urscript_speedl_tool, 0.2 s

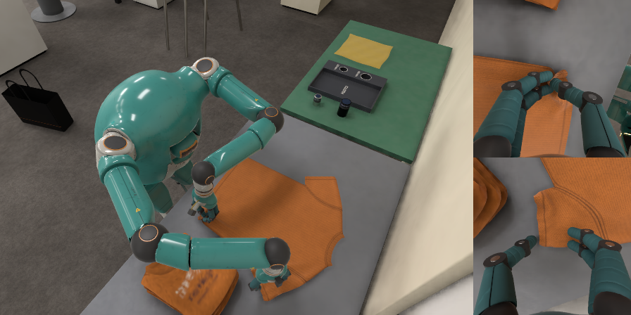R 94 951 284, 1 100 1, 90 -1 43, 48, tips 0 -33 145, 12 32 147, -12 32 146. L -112 970 516, -5 100 -7, -85 -1 53, 0, tips 0 5 142, 12 -7 145, -12 -4 144. Base. Camera 1000, 0 78 63, 100 0 0

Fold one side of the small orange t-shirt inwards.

speedl(in_tool([-0.007, 0.005, -0.005, 0.01, 0.01, -0.58]), a=5) # right
rq_move(161) # right
set_thumb([0.000, 0.006, 0.000]) # right
set_index([0.000, 0.000, 0.000]) # right
set_middle([0.000, -0.006, 0.000]) # right
speedl(in_tool([0.000, 0.000, 0.000, 0.00, 0.00, 0.00]), a=5) # left
rq_move(255) # left
set_thumb([0.000, 0.000, 0.000]) # left
set_index([0.000, 0.000, 0.000]) # left
set_middle([0.000, 0.000, 0.000]) # left
set_base([0.000, 0.000, 0.00])
